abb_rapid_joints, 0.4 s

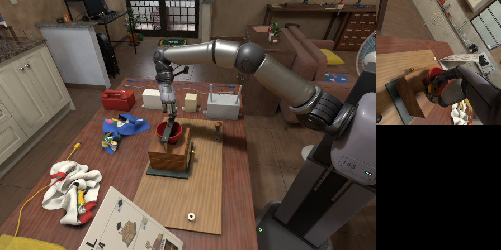R joints 149 45 -56 49 37 -98 -122, 337 -562 1061, 0 0 -100, 61 80 0, 20, tips 13 22 104, 20 53 105, 5 55 105, -8 34 55. Torso joints 752. Base. Camera 713 -104 1501, -54 -54 -65, -70 72 -1
MoveAbsJ [148.9,45.3,-56.5,49.2,37.1,-97.9,-122.2], vmax, fine, tool0;
g_MoveTo 19.6;
Set_thumb [12.6,22.0,104.0];
Set_index [19.8,53.4,104.9];
Set_middle [5.2,55.0,104.5];
Set_ring [-8.2,33.6,54.9];
Set_torso [752.2];
Set_base [0.0,0.0,0.0];

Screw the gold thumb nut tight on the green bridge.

MoveAbsJ [154.9,26.4,-70.2,83.0,57.8,-66.1,-100.9], vmax, fine, tool0;
g_MoveTo 0.9;
Set_thumb [17.8,60.0,84.8];
Set_index [17.0,34.5,97.0];
Set_middle [4.2,37.9,96.5];
Set_ring [-8.2,34.0,50.9];
